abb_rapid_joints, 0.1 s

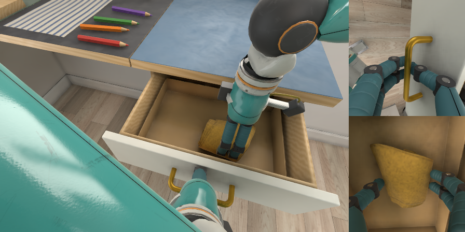R joints 48 54 -72 114 53 -75 -73, 324 -194 698, 0 0 -100, -82 57 0, 76, tips 0 -47 146, 12 46 147, -12 46 147. L joints 83 4 -120 111 -155 72 117, 231 -74 690, 38 -23 -90, 74 -50 44, 0, tips 0 7 144, 12 -1 144, -12 0 144. Torso joints 477. Base. Head -17 54. Camera 179 -22 1021, 56 -17 -81, -30 -96 0
T_ROB_R: MoveAbsJ [48.4,53.9,-72.1,113.9,53.4,-75.4,-73.4], vmax, fine, tool0;
T_ROB_R: g_MoveTo 76.0;
T_ROB_R: Set_thumb [0.0,-47.1,145.9];
T_ROB_R: Set_index [11.5,46.1,147.0];
T_ROB_R: Set_middle [-11.5,45.9,146.7];
T_ROB_L: MoveAbsJ [83.4,4.1,-119.7,111.0,-154.6,72.1,117.1], vmax, fine, tool0;
T_ROB_L: g_MoveTo 0.0;
T_ROB_L: Set_thumb [0.0,7.4,143.7];
T_ROB_L: Set_index [11.5,-0.8,144.2];
T_ROB_L: Set_middle [-11.5,-0.1,143.9];
Set_torso [477.3];
Set_base [0.0,0.0,0.0];
Set_head [-17.2,53.9];

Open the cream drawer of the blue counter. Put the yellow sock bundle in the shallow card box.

T_ROB_R: MoveAbsJ [51.3,57.2,-69.7,120.2,57.8,-79.7,-71.4], vmax, fine, tool0;
T_ROB_R: g_MoveTo 76.3;
T_ROB_R: Set_thumb [0.0,-47.4,145.9];
T_ROB_R: Set_index [11.5,46.3,147.1];
T_ROB_R: Set_middle [-11.5,45.8,146.8];
T_ROB_L: MoveAbsJ [83.3,4.1,-119.9,111.8,-154.7,72.6,117.4], vmax, fine, tool0;
T_ROB_L: Set_thumb [0.0,-8.8,135.1];
T_ROB_L: Set_index [11.5,8.0,139.8];
T_ROB_L: Set_middle [-11.5,10.7,138.0];
Set_base [0.2,0.0,0.0];
